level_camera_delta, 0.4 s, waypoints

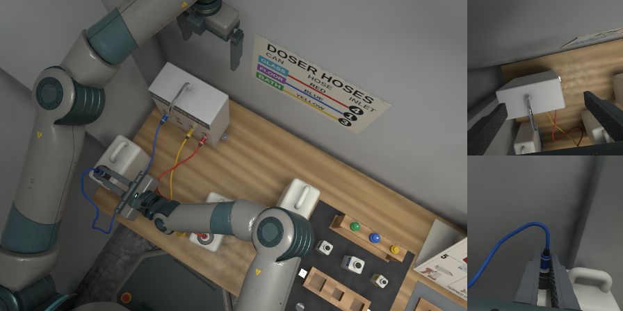R -378 979 187, -83 24 50, 51 -1 86, 15. L -52 737 440, 0 100 0, 82 0 -57, 128. Camera 2000, 0 97 24, 100 0 0

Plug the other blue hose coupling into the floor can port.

R500497501497500496486 L499501503
